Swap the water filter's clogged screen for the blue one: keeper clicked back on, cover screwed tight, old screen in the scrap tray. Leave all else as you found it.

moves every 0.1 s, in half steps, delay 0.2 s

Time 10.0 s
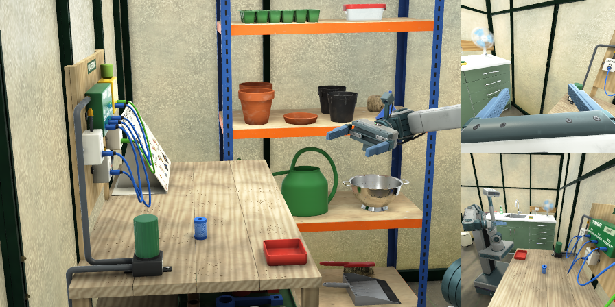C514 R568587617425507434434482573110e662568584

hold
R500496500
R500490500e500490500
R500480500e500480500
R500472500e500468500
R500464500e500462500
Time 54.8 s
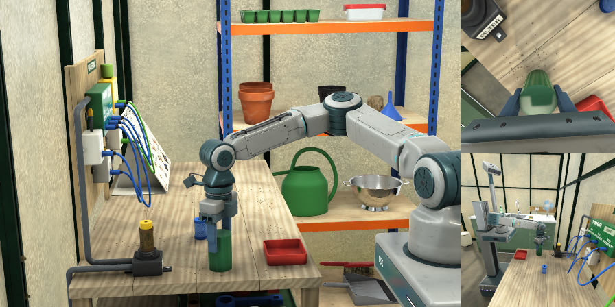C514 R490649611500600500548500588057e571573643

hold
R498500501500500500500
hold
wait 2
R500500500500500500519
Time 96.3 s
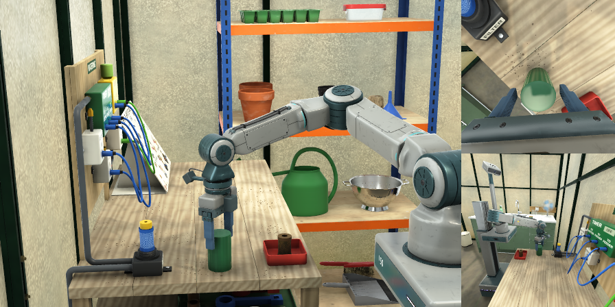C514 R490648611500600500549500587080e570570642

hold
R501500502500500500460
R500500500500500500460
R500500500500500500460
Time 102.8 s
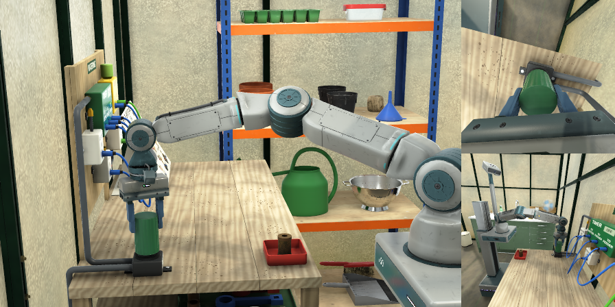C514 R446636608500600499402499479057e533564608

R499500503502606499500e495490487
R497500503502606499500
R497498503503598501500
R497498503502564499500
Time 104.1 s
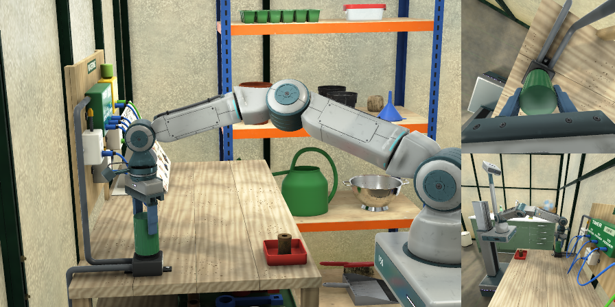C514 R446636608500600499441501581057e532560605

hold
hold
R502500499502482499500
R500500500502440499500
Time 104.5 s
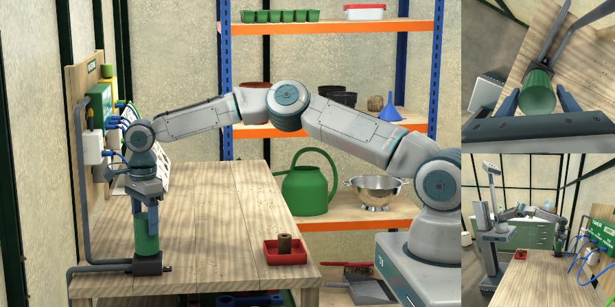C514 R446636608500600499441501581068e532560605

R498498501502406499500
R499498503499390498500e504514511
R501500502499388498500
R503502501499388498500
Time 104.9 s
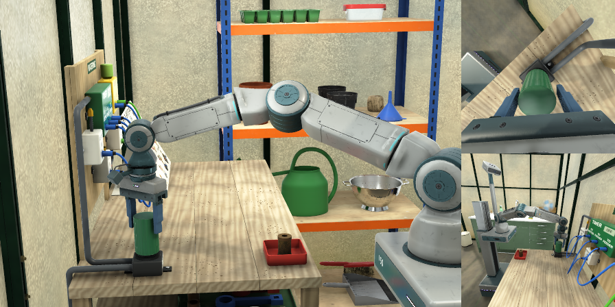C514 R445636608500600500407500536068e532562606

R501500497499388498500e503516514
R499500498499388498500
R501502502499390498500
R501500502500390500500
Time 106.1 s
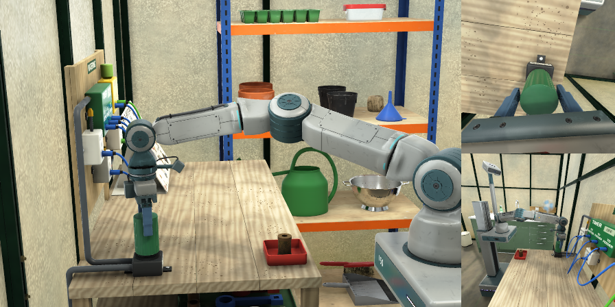C514 R446636609500600500546500411068e533569611

R501500502500388500500
R502500499500388500500e501510508
R502500499501390497500
R500502500501390497500
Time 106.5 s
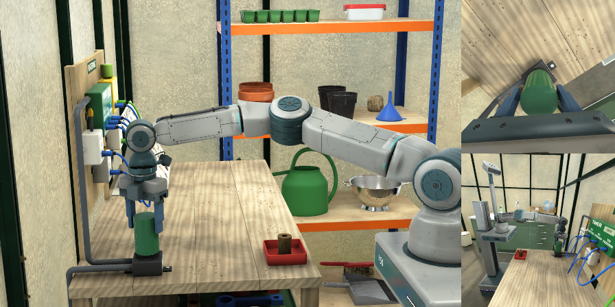C514 R446636608500600500596500472068e534571613

R500498500499388498500e501512504
R500500500499388498500
R501502502500404500500
R500500500500446500500
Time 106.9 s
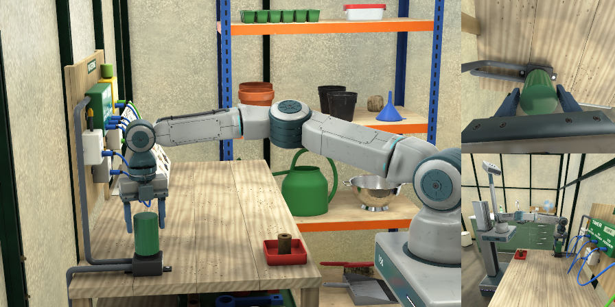C514 R446636609500600500587500549068e533573613

R500498500500482500500
hold
R500500500500500500460
R500500500500502500460
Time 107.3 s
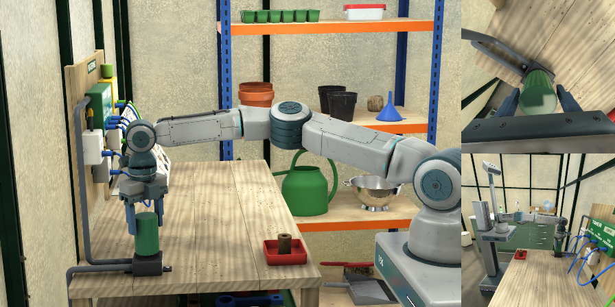C514 R446636609500600500573500569068e534573613

R500500500500502500460
R500500500500500500490
R500500500500516500490
R500500500500558500490e499500498
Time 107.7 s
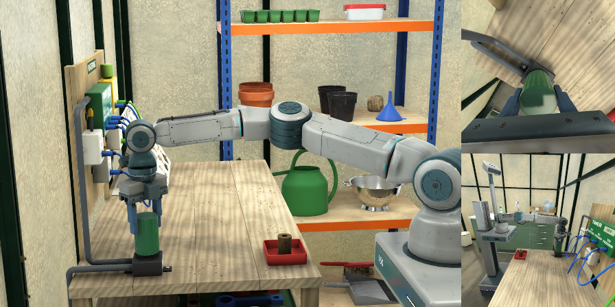C514 R446636609500600500573500568058e533573613

R500500500501594502500
R500500500501610502500
R499500498501612502500e501492497
R497500499501612504500
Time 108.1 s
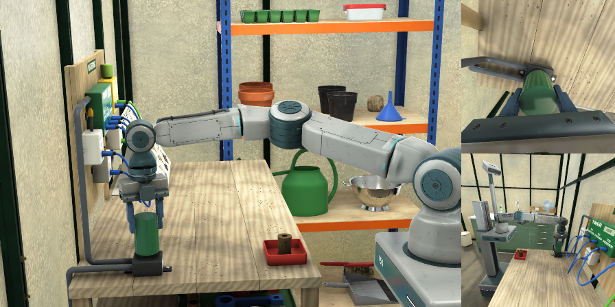C514 R446636609501600500598499519058e533572613

R497500499501612504500
R497500499501612504500e502490499
R496500501503612503500
R496500501503612503500
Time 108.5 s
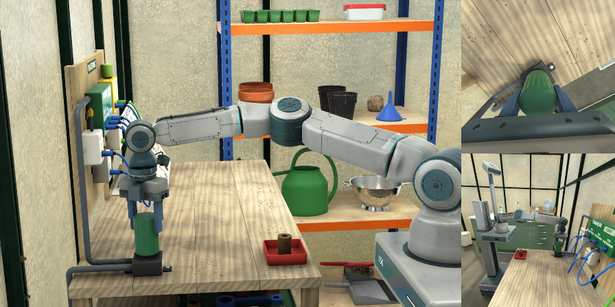C514 R446636608501600499581499442058e533571612

R496500501503612503500e500486496
R496500501503612503500
R494500502505612502500
R494500502505612502500e499488492
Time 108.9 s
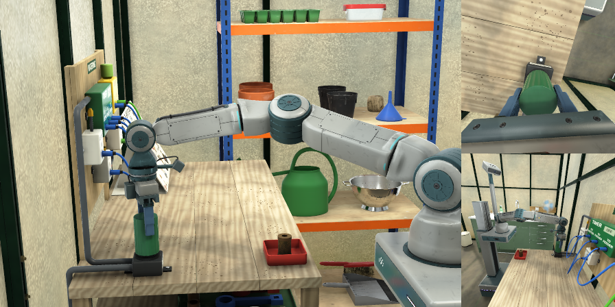C514 R446637608501600498525498403058e533569611

R494498502505612502500
R495498504505612502500
R495498504505610502500e499486492
R495498504504612500500
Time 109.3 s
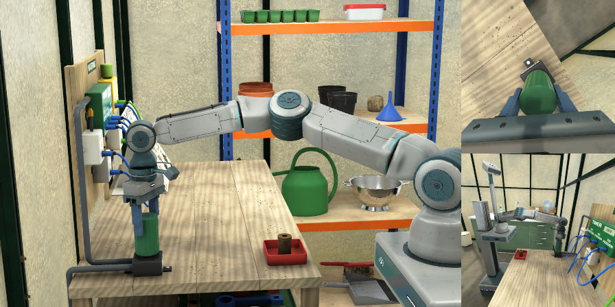C514 R446637608500600498439498421057e533566610

R495498504504612500500
R497498503504612500500
R497498503504612500500e495490487
R497498503502612499500
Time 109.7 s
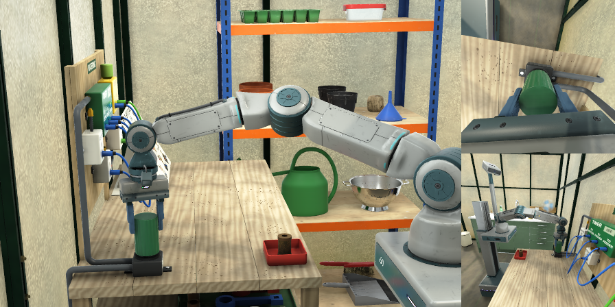C514 R446637608499600499401499489057e533563608

R497498503502612499500
R497498503502612499500
R499498503502596499500e495492487
R499498503502554499500
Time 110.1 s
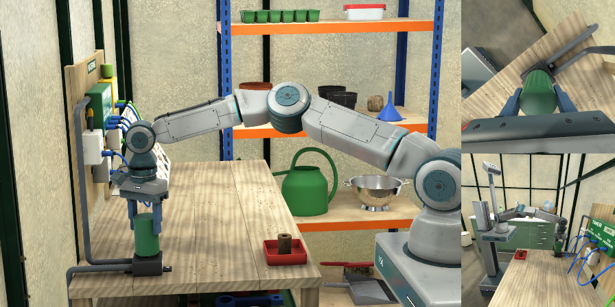C514 R446637608500600499423500564057e532561605

R499498503502518499500
hold
hold
R500500500500500500500
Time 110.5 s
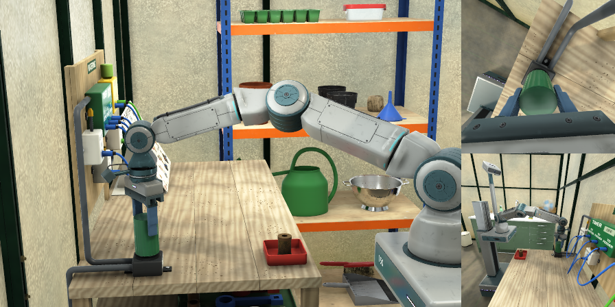C514 R446637608500600499441501581057e532561605

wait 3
R500500500500498500511
hold
R500500500500500500500
hold
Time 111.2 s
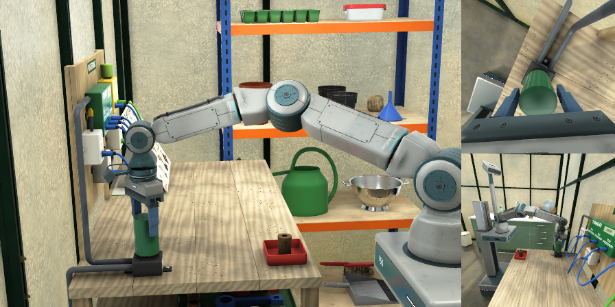C514 R446637608500600499441500580068e532560605

R500500500500490500500
R501498502502450499500
R499498503502410499500
R499498503501392497500e504514509
R501500502499388498500
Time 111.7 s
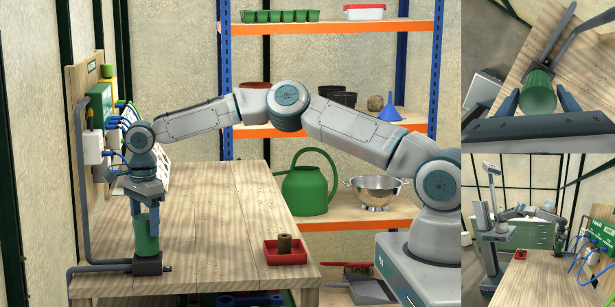C514 R446637608500600500424500565068e532561605

R503502501499388498500
R500500500499388498500e502514510
R499500498499388498500
R500500500499388498500
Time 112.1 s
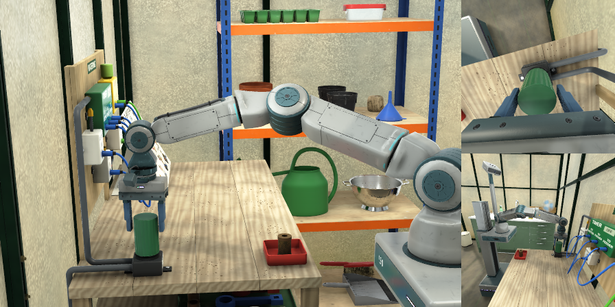C514 R446637609500600500400500500068e532563607

R500500500500388500500e504510511
R500500500500390500500
R500500500499390498500e501514508
R502500499501388497500
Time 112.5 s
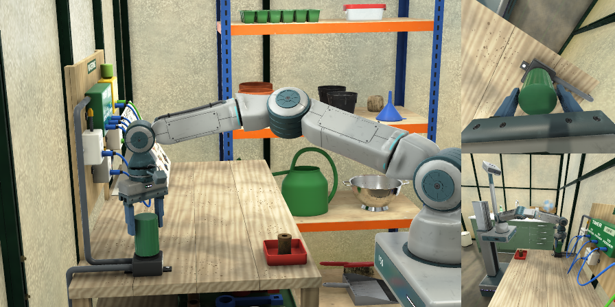C514 R445637608500600500438500421068e533566610

R502500499500388500500e500512511
R500500500500388500500
R501500502499388498500
R500500500501388497500e500514504
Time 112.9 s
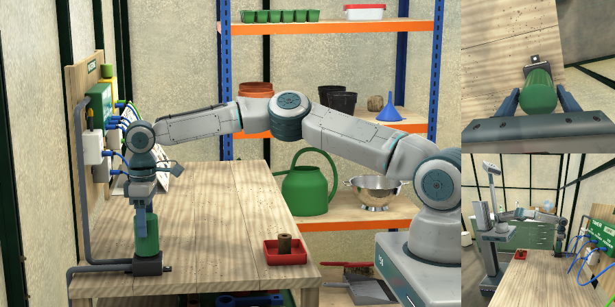C514 R446637608500600500513500401068e533568611

R499500498502388499500
R500500500499388498500
R502500499499388498500e500512506
R500502500499388498500
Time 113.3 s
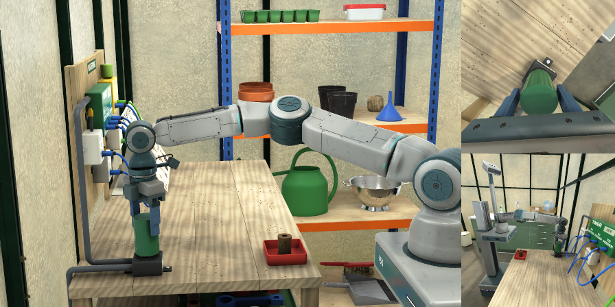C514 R445637609500600500574500433068e533570612

R500500500500388500500
R500498500500390500500e500510506
R502500499499390498500
R501502502499398498500
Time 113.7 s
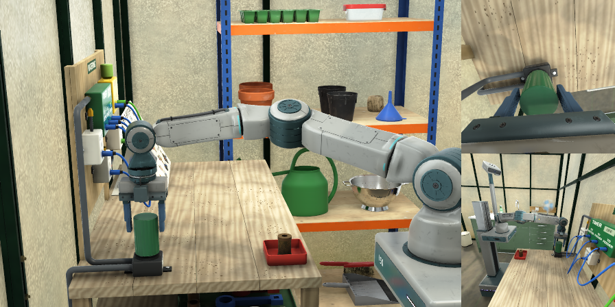C514 R445637609500600500600500508068e533572613

R500500500500436500500
hold
hold
R498500501500500500460
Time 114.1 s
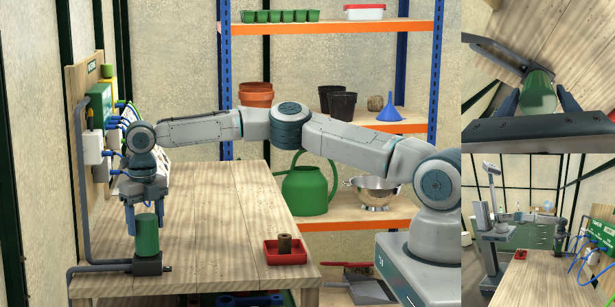C514 R446637608500600500573500568068e534574614

R500500500500500500460
R500500500500500500460
R500500500500500500490
R500500500500510500490
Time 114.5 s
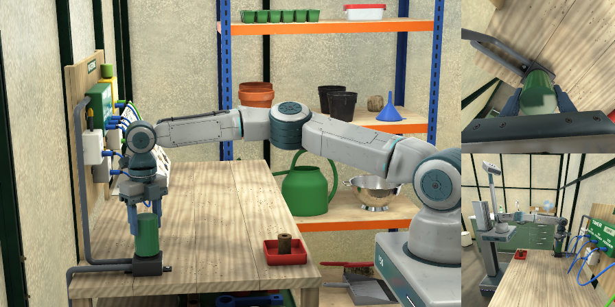C514 R446637609500600500573500569057e534574614

R500500500500550500490e502500499
R500500500501588502500
R500500500501608502500
R499500498501612502500e499494498
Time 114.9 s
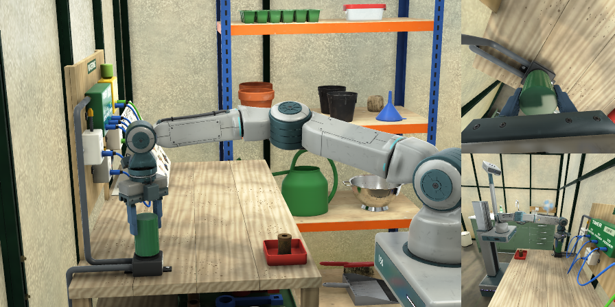C514 R446637609500600500587500550057e534573613

R499500498501612502500
R497500499501612502500
R498500501503612503500
R498500501503612503500e501488497
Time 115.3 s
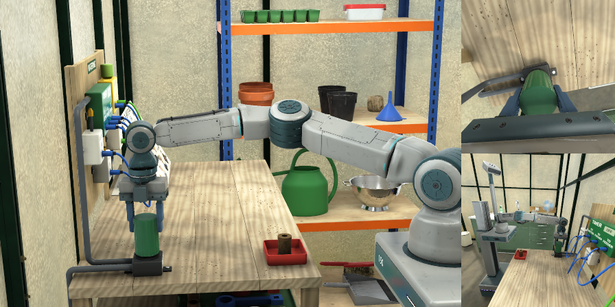C514 R446637609501600499596499473057e533572612

R496500501503612503500
R496500501503612503500
R496500501503612503500e500488496
R496500501505612502500
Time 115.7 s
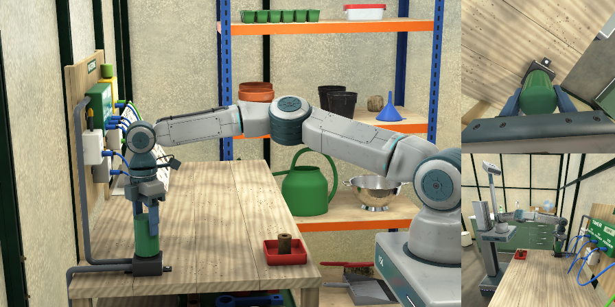C514 R446637608501600499556498417057e533570612

R494500502505612502500
R494500502505612502500e499488492
R495498504505612502500
R495498504504612500500
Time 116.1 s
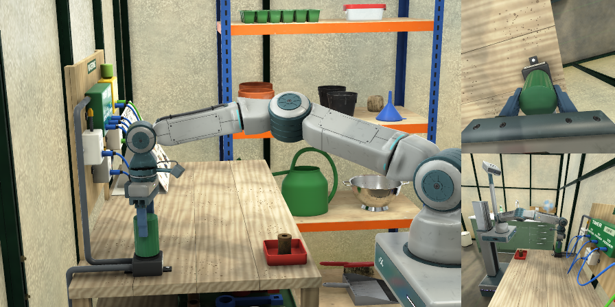C514 R446637608500600498469498405057e533567610

R495498504504612500500e495488487
R495498504504612500500
R497498503504612500500
R497498503504612500500e495490487
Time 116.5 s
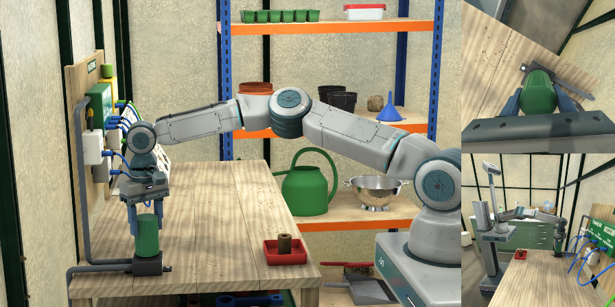C514 R446637608500600498410499456057e533565609

R497498503503612501500
R497498503503612501500
R497498503503612501500
R497498503503602501500
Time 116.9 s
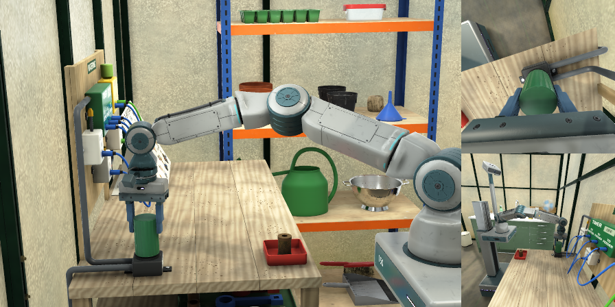C514 R446638608500600499406500534057e532562606

R499498503503562501500
R499498503503524501500
Re501502504
hold
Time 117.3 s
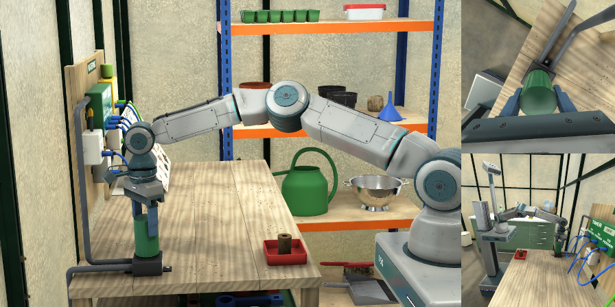C514 R446638608500600499440501580057e532560604

hold
R499498503503498501511
hold
hold
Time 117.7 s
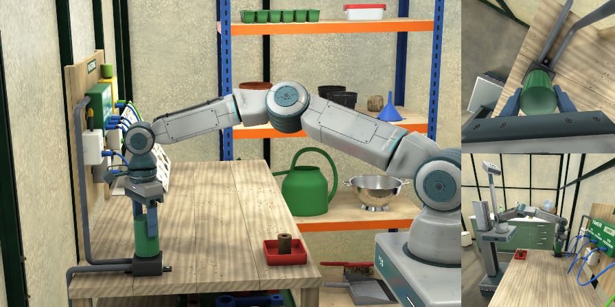C514 R446638608500600499441501581057e532561605

R500500500500500500500
R500500500500490500500
R500500500500452500500
R500500500499414498500
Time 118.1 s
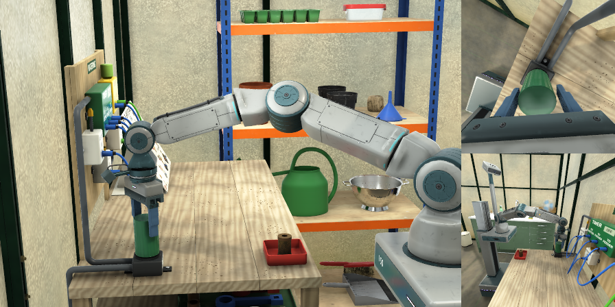C514 R445637609500600500440500580068e532561605

R500500500501394497500e503514512
R500500500499390498500
R503500501499390498500
R500500500500390500500
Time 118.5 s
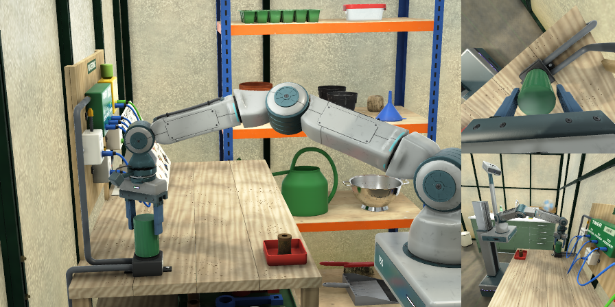C514 R445637608500600500405500531068e532563607

R501502497500390500500e503512514
R500502500499390498500
R501500502501390497500
R500498500502390499500e502512510
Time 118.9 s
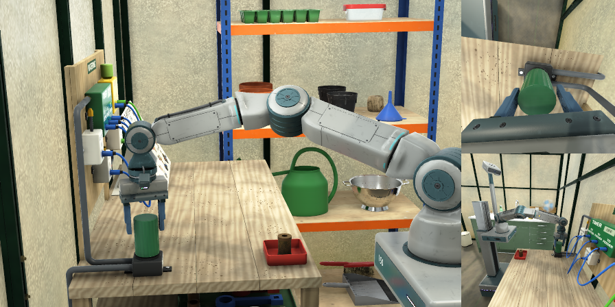C514 R445637608499600500407499463068e533564608

R501500497499390498500
R501502502499392498500
R498500501499390498500
R502500499499390498500e503512507
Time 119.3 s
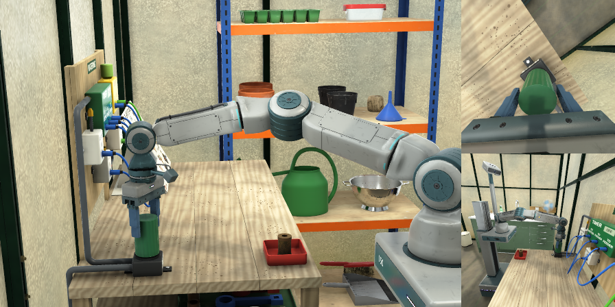C514 R446637609500600500470500405068e533568610

R502500499499390498500
R500500500500390500500
R499498498500390500500e500510506
R500500500499390498500
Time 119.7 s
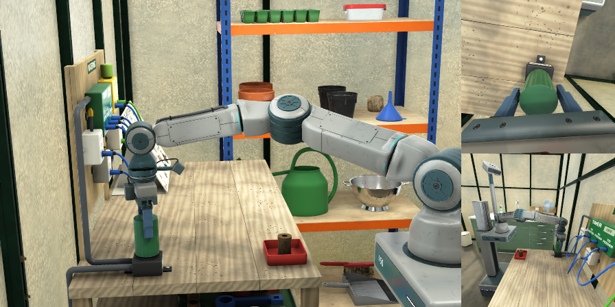C514 R446638609500600500547500412068e533570612

R501502502501390497500
R500500500502390499500e500512506
R499498498500390500500
R501500502499392498500
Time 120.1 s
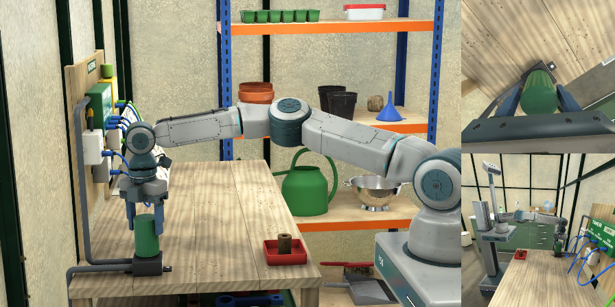C514 R446638609500600500596500471068e533572613

R501502502499392498500
R502500499499400498500e501508504
R500500500500438500500
R500500500500476500500
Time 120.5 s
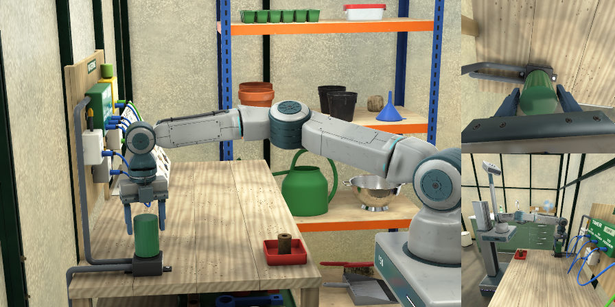C514 R446637609500600500592500538068e533573613

hold
R500500500500500500460
R500500500500502500460
R500500500500502500460
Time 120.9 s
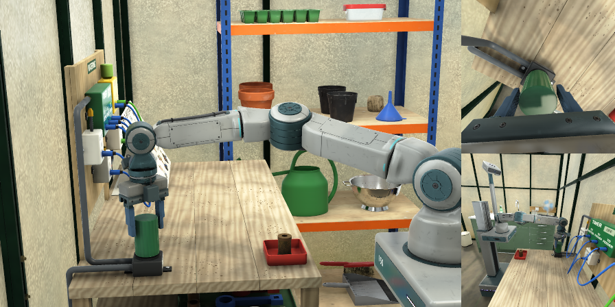C514 R446637609500600500578500563068e533574614

R500500500500500500490
R500500500500510500490
R500500500501546502490
R500500500501584502500e500496500
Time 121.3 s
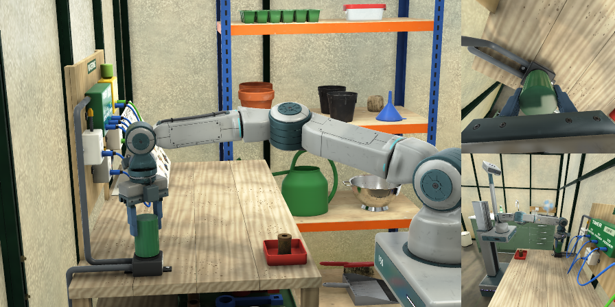C514 R446637609500600500578500562057e533574613

R500500500501602502500
R500500500501606502500
R498500501501606504500e500492500
R498500501501606504500
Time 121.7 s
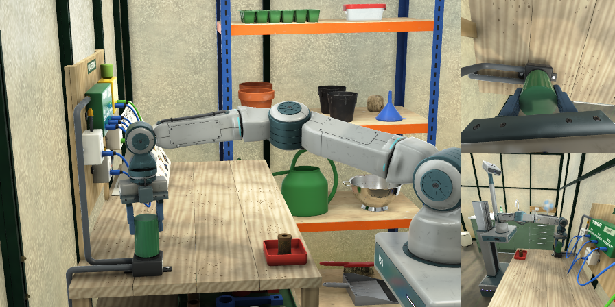C514 R446638609501600500600499508057e533573613

R498498501503606503500
R498498501503606503500
R496498501503606503500e501492497
R496498501503606503500
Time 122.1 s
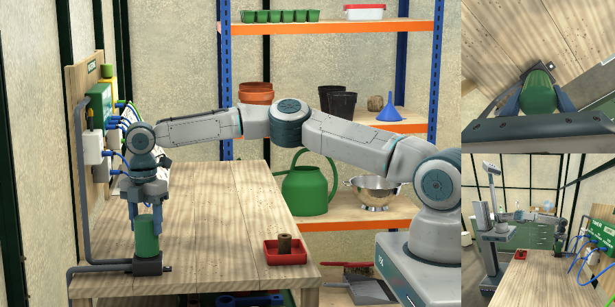C514 R446638608501600499578499437057e533571612

R496498501503606503500
R496498501505606502500
R496498501505606502500e500488494
R496498501505606502500
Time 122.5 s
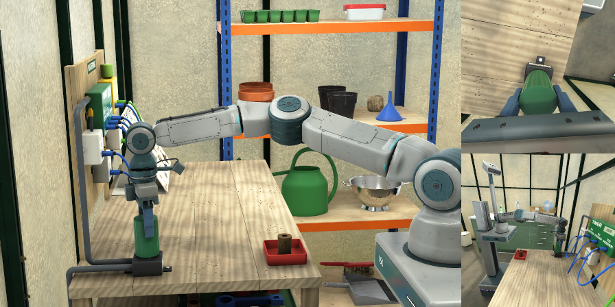C514 R446638608501600498522498402057e533570611

R495498504505606502500
R495498504504606500500
R497498503504606500500e496488491
R497498503504606500500
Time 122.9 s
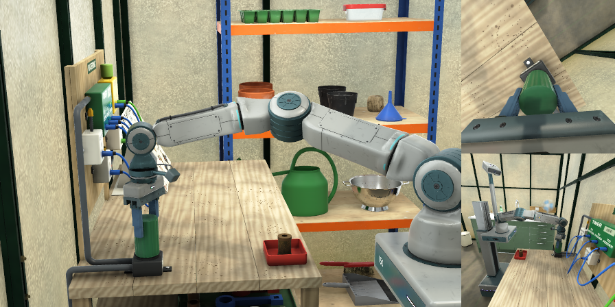C514 R446638608500600498441498420057e533567610

R497498503504606500500
R497498503504606500500
R497498503504606499500e497492486
R497498503504602499500
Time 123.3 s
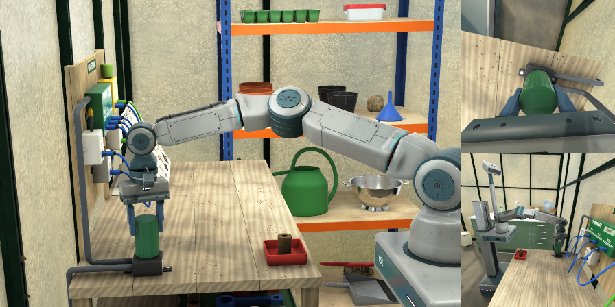C514 R446638608499600498401499483057e533564608

R497498503504588499500
R497498503504574499500
R499498503502558499500
R499498503502548499500
